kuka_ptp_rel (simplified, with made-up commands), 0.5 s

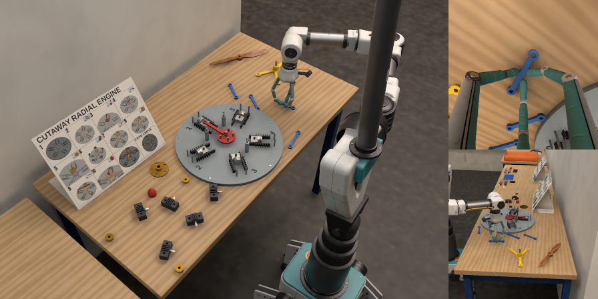R joints 91 78 -87 103 -93 87 116, 479 -395 12, 1 -1 -100, 1 100 -1, 15, tips 0 -15 200, 11 7 199, -11 7 200. Torso joints 252. Base. Camera -163 893 1346, 39 -52 -76, -80 -59 -1

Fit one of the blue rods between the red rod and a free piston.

GRIP(1.9)
SET_thumb({thumb_x 0.0, thumb_y 4.5, thumb_z -2.4})
SET_index({index_x -6.5, index_y -4.3, index_z -2.6})
SET_middle({middle_x 7.9, middle_y -4.2, middle_z -2.8})
